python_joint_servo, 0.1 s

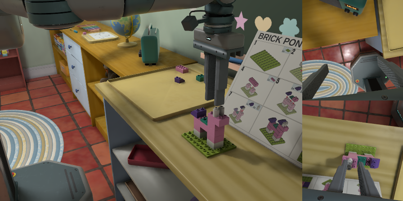R joints 84 78 -84 78 -91 90 -1, 535 -686 150, 0 0 -100, -2 100 0, 27. L joints 107 43 -85 120 -71 98 -101, 489 183 317, 0 0 -100, 0 -100 0, 128. Torso joints 665. Base. Camera 133 -1222 442, 36 84 -41, 91 -41 -5
right.servo_j([1.469, 1.356, -1.461, 1.357, -1.595, 1.568, -0.019])
right.gripper.move(0.027)
left.servo_j([1.864, 0.742, -1.479, 2.091, -1.238, 1.709, -1.759])
left.gripper.move(0.128)
torso.move(0.665)
base.move(0.000, 0.000, 0.000)

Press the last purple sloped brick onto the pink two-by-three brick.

right.servo_j([1.500, 1.313, -1.435, 1.450, -1.597, 1.629, 0.090])
right.gripper.move(0.043)
left.servo_j([1.863, 0.742, -1.480, 2.090, -1.238, 1.709, -1.761])
